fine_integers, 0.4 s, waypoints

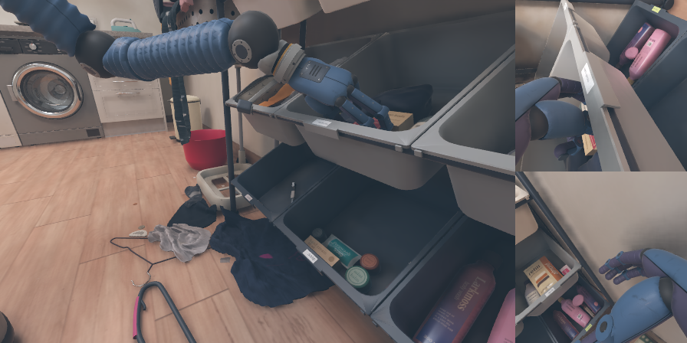R 871 -23 564, 17 91 -37, 97 -22 -10, 116, tips 15 -27 139, 23 111 142, 6 111 142, -11 111 137. L 868 513 437, 47 52 -71, -78 62 -6, 56, tips 14 -32 144, 25 -103 144, 7 -104 145, -9 -23 72. Camera 835 40 537, -28 88 -38, 96 29 -2
87126,-2332,56373,-16979,-12628,-10488,11620,1502,-2702,13872,2305,11069,14224,606,11095,14215,-1056,11149,13747,86850,51277,43662,-10723,21379,3609,5628,1439,-3229,14375,2520,-10345,14415,660,-10368,14539,-871,-2325,7158

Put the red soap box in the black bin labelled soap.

87131,-2326,56367,-16968,-12627,-10501,11620,1502,-2701,13872,2305,11069,14224,606,11094,14215,-1056,11148,13747,86520,50986,44829,-10742,21370,3620,4128,1528,-3911,14292,2427,-9838,14503,658,-9790,14556,-875,-2333,7159
